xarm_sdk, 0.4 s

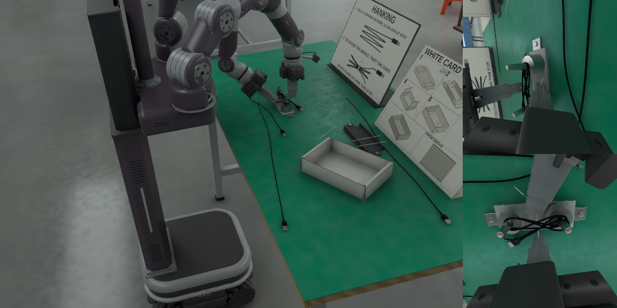R 463 44 42, 0 0 -100, -12 99 0, 0. L 391 46 34, 68 -31 -66, -61 27 -75, 0. Base. Camera -91 -1401 838, 17 81 -56, 97 -25 -7
right.set_servo_cartesian([463.5, 44.3, 41.8, 179.9, -0.1, -173.3])
right.set_gripper_position(0)
left.set_servo_cartesian([391.3, 45.7, 34.2, -131.7, -0.3, -114.3])
left.set_gripper_position(0)
base.move(0.0, 0.0, 0.0)

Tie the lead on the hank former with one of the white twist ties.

right.set_servo_cartesian([461.4, 44.0, 51.5, 179.8, 0.3, -173.3])
left.set_servo_cartesian([392.3, 46.3, 33.6, -135.7, -23.6, -92.6])
